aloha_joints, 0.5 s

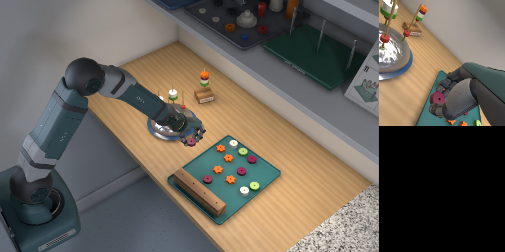R joints -3 32 112 -2 0, 626 47 104, 2 0 -100, 100 6 2, 26, tips 15 26 125, 22 66 125, 4 67 125. Torso joints 676. Camera -38 -920 1316, 40 59 -70, 82 -57 -1
[-0.057, 0.565, 1.954, -0.043, -0.006, 0.27, 0.015, 0.026, 0.125, 0.022, 0.066, 0.125, 0.004, 0.067, 0.125, 0.676]

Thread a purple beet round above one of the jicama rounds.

[-0.212, 0.507, 1.752, 0.218, -0.003, 0.11, 0.015, 0.032, 0.123, 0.021, 0.063, 0.124, 0.004, 0.064, 0.124, 0.676]
